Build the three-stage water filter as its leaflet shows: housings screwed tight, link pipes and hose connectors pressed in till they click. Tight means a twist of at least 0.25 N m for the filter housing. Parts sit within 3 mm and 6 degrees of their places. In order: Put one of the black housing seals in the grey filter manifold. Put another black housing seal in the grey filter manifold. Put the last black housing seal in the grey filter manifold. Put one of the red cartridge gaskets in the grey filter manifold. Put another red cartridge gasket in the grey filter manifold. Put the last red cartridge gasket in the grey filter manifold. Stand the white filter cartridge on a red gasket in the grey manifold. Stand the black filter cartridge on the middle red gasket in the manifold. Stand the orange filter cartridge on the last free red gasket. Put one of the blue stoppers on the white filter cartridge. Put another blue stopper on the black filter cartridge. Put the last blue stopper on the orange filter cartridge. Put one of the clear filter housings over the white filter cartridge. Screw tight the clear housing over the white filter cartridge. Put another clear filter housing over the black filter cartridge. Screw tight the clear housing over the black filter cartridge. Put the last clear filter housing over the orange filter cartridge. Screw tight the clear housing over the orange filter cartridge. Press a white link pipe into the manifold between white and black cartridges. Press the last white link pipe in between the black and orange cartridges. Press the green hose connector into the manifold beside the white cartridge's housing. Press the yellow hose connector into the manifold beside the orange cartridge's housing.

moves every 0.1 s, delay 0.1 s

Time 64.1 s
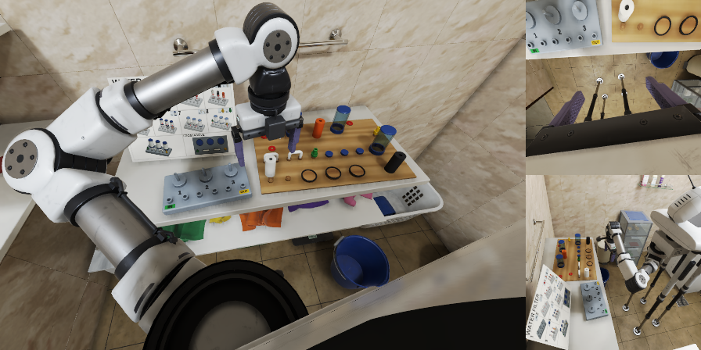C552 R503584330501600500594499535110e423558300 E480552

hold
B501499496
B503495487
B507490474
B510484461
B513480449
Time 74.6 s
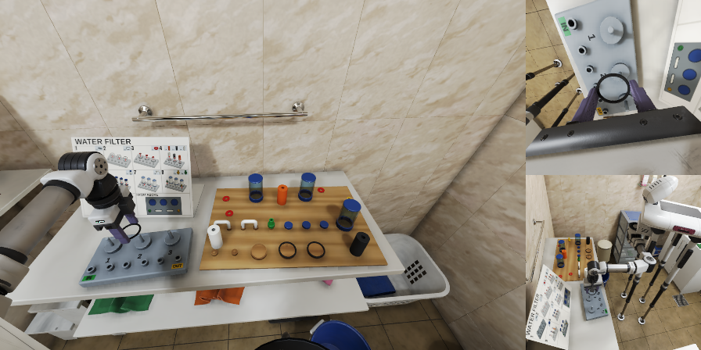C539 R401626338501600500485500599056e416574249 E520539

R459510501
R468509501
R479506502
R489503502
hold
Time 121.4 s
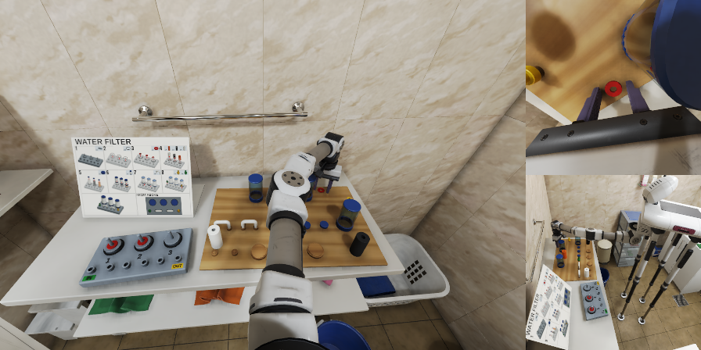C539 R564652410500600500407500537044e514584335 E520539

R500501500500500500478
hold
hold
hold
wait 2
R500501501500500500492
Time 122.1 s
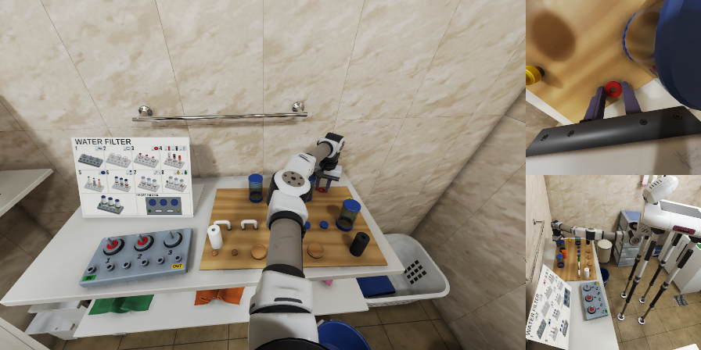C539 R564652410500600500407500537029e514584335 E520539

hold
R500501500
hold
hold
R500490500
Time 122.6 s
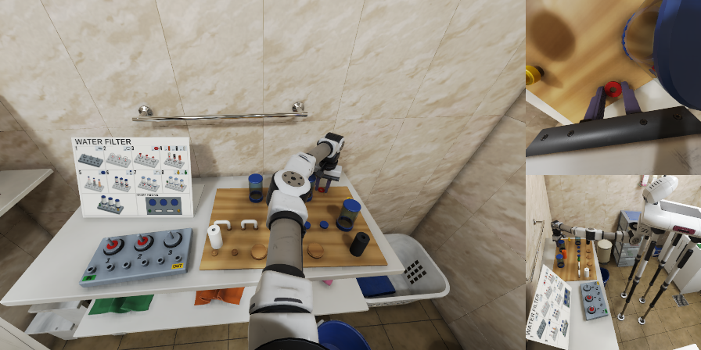C539 R564652410500600500407500537029e514584335 E520539

R500479500
R500467500
R500462500
R499458499
R496457497
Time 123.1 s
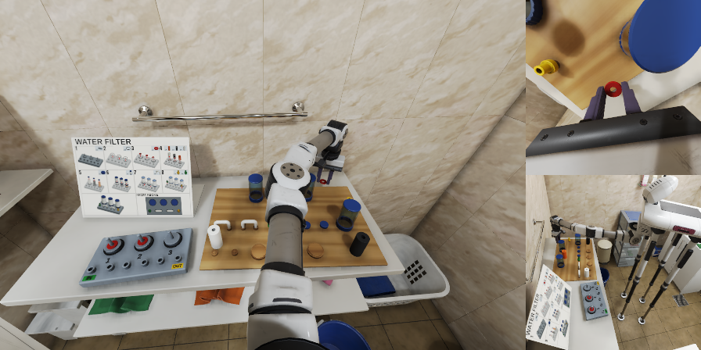C539 R564638410500600500407500537029e513578335 E520539

R491458494500502500500
R486462491500504500500
R479469485499505500500
R471477479499506500500
R463484475500508500500
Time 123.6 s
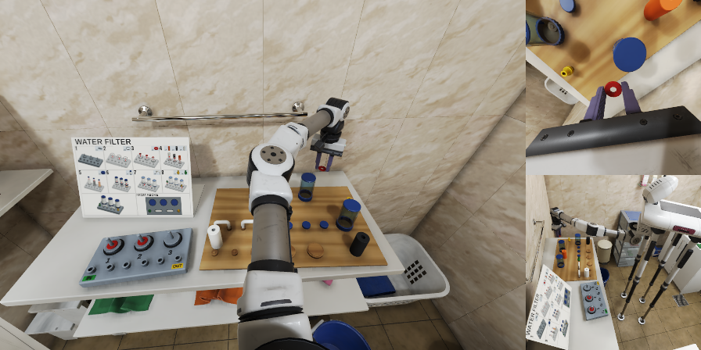C539 R557618405500600500409500542029e503566334 E520539

R457489472500510500500
R452494469499512500500
R448497467499513500500
R443501465499513500500
R441503465499513500500
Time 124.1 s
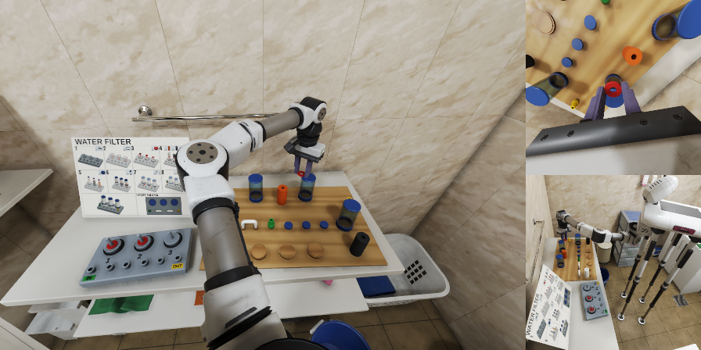C539 R533614389500600501420499559029e472559325 E520539

R439505466498514500500
R439507467498514500500
R438509468499514500500
R437510469500514500500
R437511471499514500500
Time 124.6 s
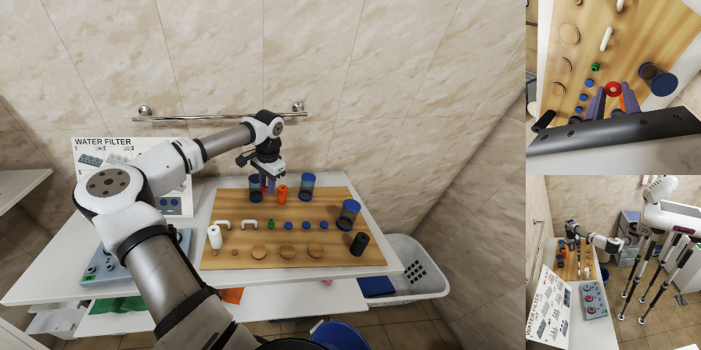C539 R500617372499600501437499578029e443559306 E520539

R437511472499513499500
R437511474499513499500
R436512475500514500500
R437512476500514500500
R439512478500513500500
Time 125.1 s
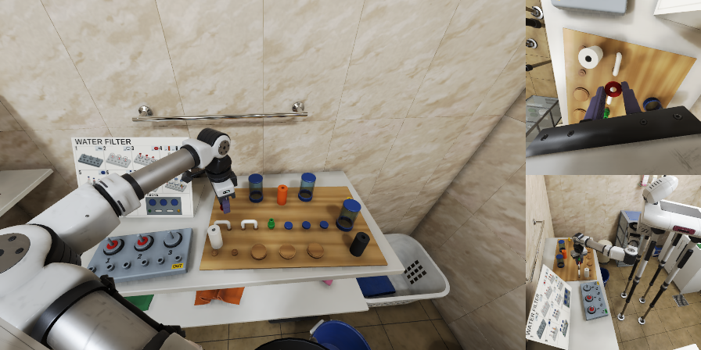C539 R467624358500600501458499591029e424564280 E520539

R441512480499512500500
R445512483499511501500
R450512485500510501500
R456511487500509500500
R463509490500507500500
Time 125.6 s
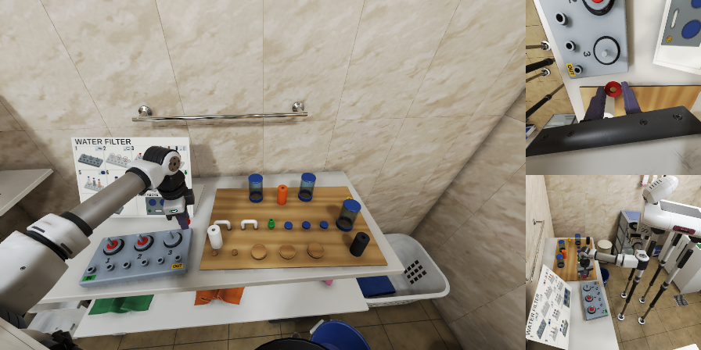C539 R437630349500600500478500597029e418570261 E520539

R471507493500506500500
R482505496500504500500
R491503498
R497501499500501501500
hold
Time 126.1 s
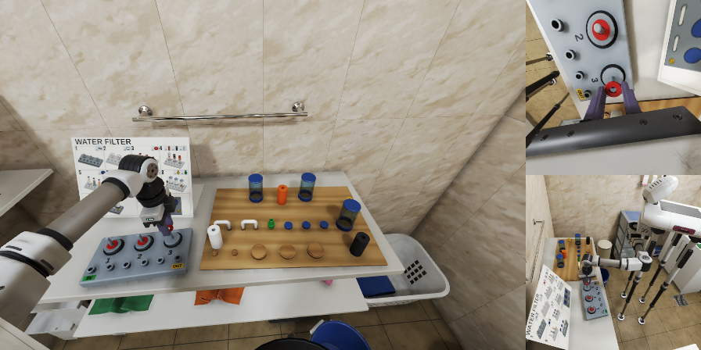C539 R426633346500600500485500599029e416572255 E520539

hold
hold
R500506500
R500512500500499500500
R501513500
R501509500
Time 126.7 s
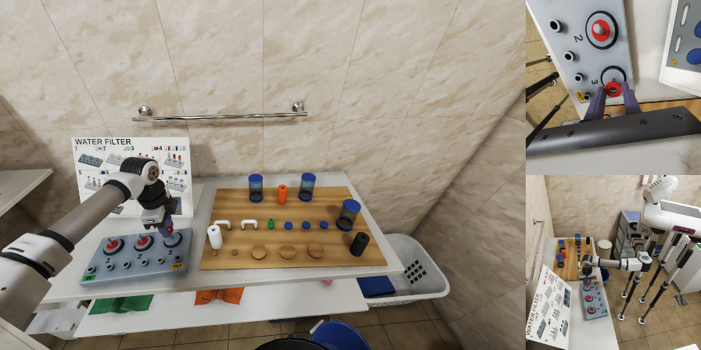C539 R426635346499600500485500599029e416573255 E520539

R500506500
R500504500
hold
hold
hold
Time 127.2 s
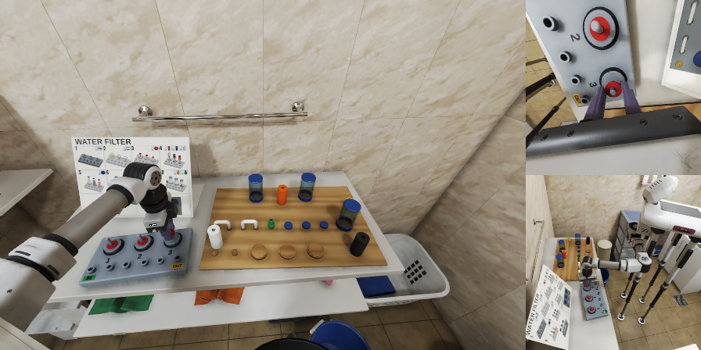C539 R426638346499600500485500599029e416575255 E520539

R500506500
R500512501
R500514501
R500511500
R500508500
R500504500e500506500
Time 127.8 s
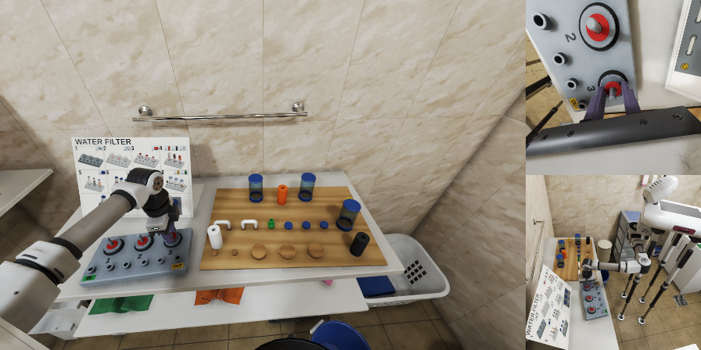C539 R426643346499600500485500599029e416577256 E520539

hold
R500501500
hold
hold
R500501500500500499515
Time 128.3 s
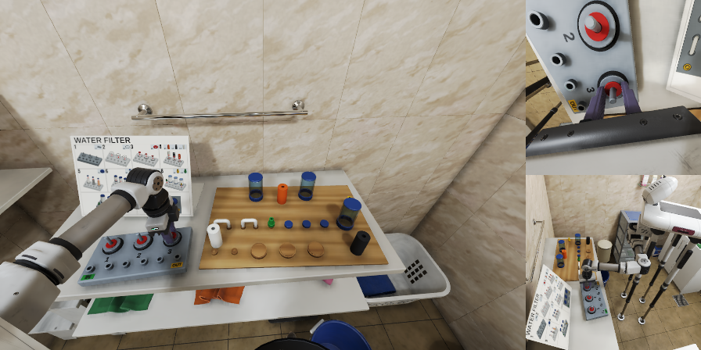C539 R426642346499600500485500599029e416577255 E520539

hold
R500501500500500500500
hold
hold
hold
R500500501
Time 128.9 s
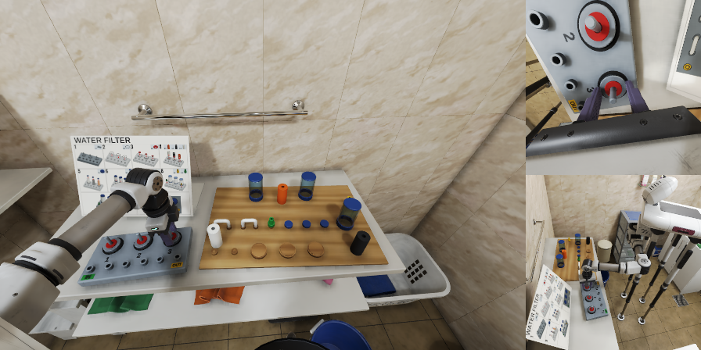C539 R426642346500600500485500599043e416577255 E520539

R500493501
R500484500
R500476499
R500473500
R503475500500499500500
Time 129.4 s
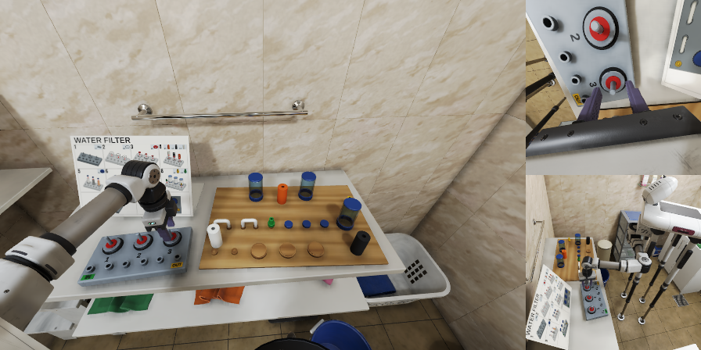C539 R426635346500600500485500599044e416574255 E520539

R507478500500497500510
R514483500500493500500
R521488500500489500500
R529492500499486500500
R534495500499484500500
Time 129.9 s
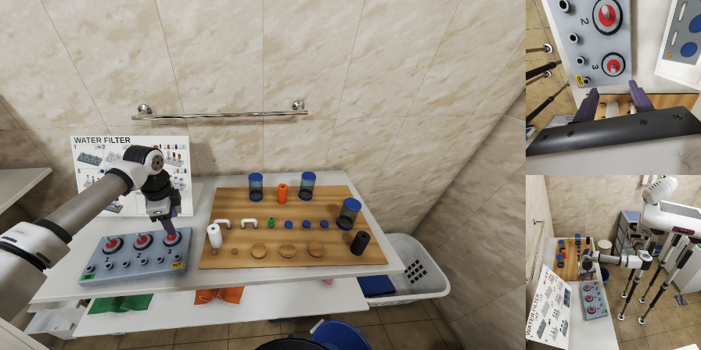C539 R434626346500600501473499596054e417568255 E520539

R537498500500483500500
R537500499500482500500
R536501499500483500500
R534502500500484500500
R530502500500486500500
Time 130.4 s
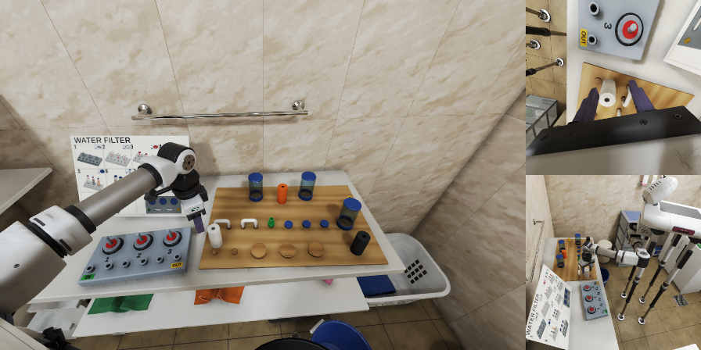C539 R453625345500600500445500583054e418564260 E520539

R525502500500488500500
R516502500500492499500
R509501500500496499500
hold
hold
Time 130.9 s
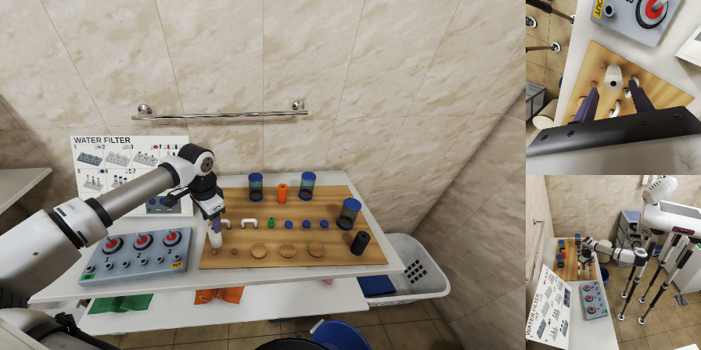C539 R462626345500600500432500574054e420563265 E520539

hold
hold
R499507500
R499513501
R500516501
R500516501
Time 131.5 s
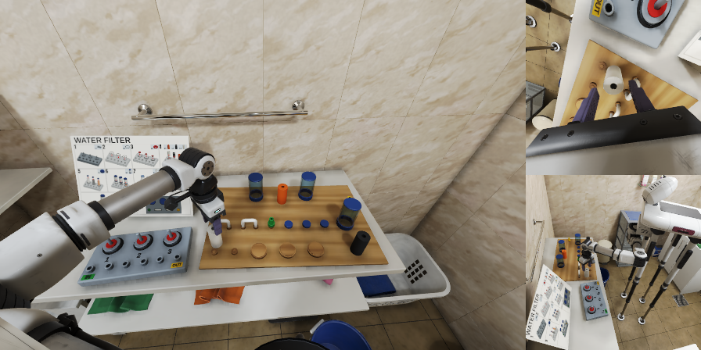C539 R462629346500600500433500574054e419564265 E520539

R500517500
R500516500
R500512500
R500509500
R500506500
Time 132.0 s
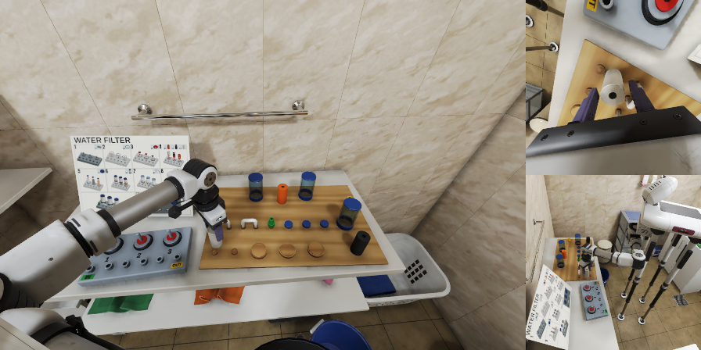C539 R462637346500600500433500574054e419568266 E520539

hold
hold
R500500500500499500477
hold
R500500500500500500500
hold
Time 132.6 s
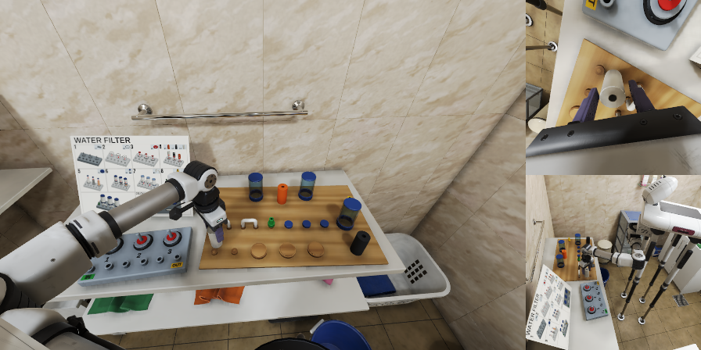C539 R462638346500600500432500573054e419569266 E520539

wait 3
R500500500500500500492
hold
hold
R500492500
R497482500
R488474499500503500500
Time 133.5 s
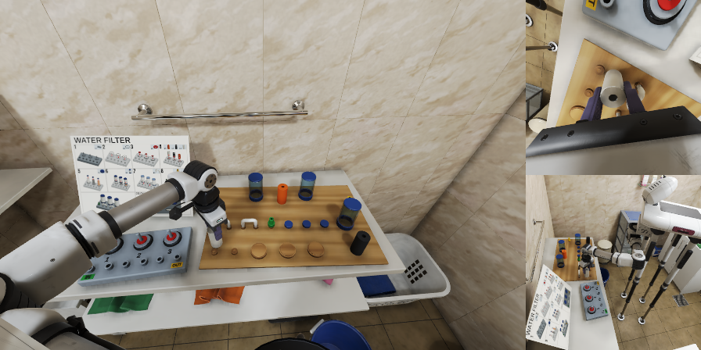C539 R462637346500600500432500574036e419568266 E520539

R478471498500505500500
R468469497500507500500
R461469496500508500500
R454471496500510500500
R450476496500511500500
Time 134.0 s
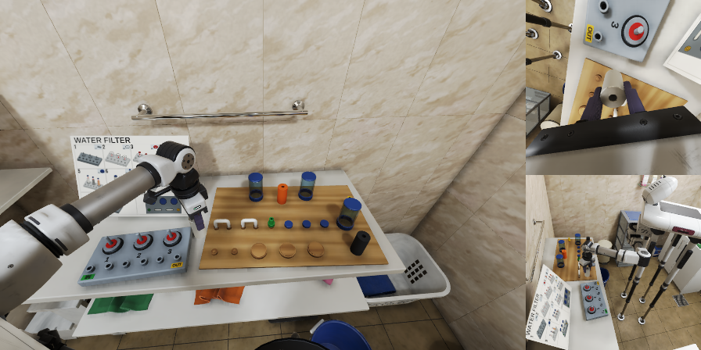C539 R449622345500600500440500580036e419562258 E520539

R447482496500511500500
R446488496500511501500
R445494495500512501500
R444499495500513500500
R443502495500512500500
